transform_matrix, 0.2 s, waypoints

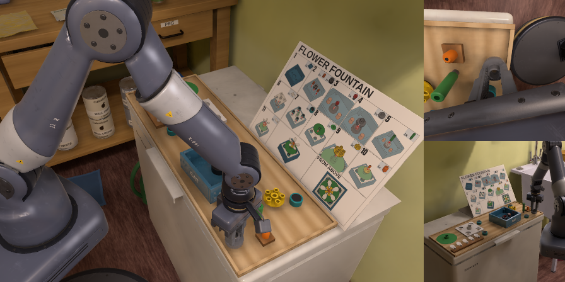R 291 -359 53, 0 0 -100, -99 17 0, 21. Base. Camera -121 -560 746, 63 40 -67, 54 -84 0
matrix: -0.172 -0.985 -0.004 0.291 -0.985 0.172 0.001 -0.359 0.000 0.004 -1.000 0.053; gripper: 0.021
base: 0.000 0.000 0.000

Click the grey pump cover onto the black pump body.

matrix: -0.172 -0.985 -0.004 0.314 -0.985 0.172 0.000 -0.338 0.000 0.004 -1.000 0.080; gripper: 0.014
